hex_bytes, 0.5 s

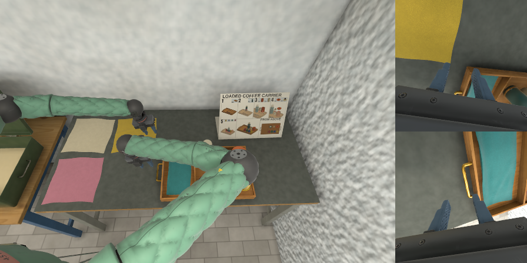R -235 946 449, 23 97 0, 97 -23 4, 44. L -242 946 660, 23 97 0, 97 -23 4, 44. Base. Camera 1902, 2 82 58, 100 -3 0

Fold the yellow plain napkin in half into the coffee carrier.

C605947759B280C7E38FDC6258775E9B28057E892C800800800
